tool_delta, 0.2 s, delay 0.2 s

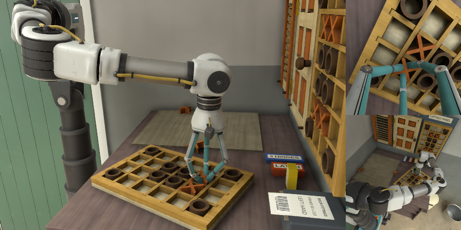R 70 425 715, -4 100 4, -82 -5 57, 7, tips 0 -4 198, 11 7 199, -11 6 199. Base. Camera 458, -1 32 95, 100 4 0

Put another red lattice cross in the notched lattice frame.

R500500500500500500493t500501499i497499499m503499499 B500500500
